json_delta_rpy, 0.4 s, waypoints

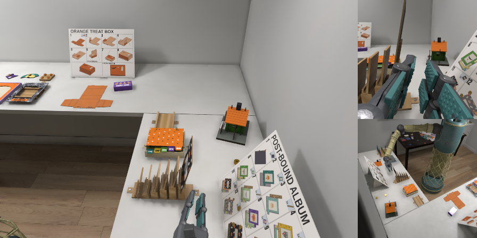R 798 -629 988, 75 66 -1, 63 -72 -28, 18. Base. Camera 526 -903 1603, 48 61 -63, 78 -63 -1

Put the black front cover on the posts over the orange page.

{"arm": {"position": {"x": -31.0, "y": 28.4, "z": -52.6}, "rotation": {"roll": 1.1, "pitch": -7.2, "yaw": 5.2}}}
